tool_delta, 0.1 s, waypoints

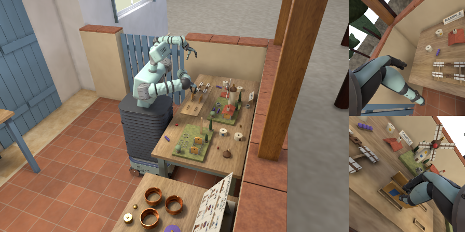R 120 1150 1849, 0 100 0, 93 0 -38, 2, tips 13 31 104, 20 45 106, 6 46 105. L 119 930 2098, 0 100 0, -89 0 -47, 81, tips 13 10 103, 18 -89 104, 3 -90 105. Base. Camera 1231, -3 60 80, 100 4 0

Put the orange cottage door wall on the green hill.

R495502490500500500498t502515495i498491496m500495497 L500500500500500500500
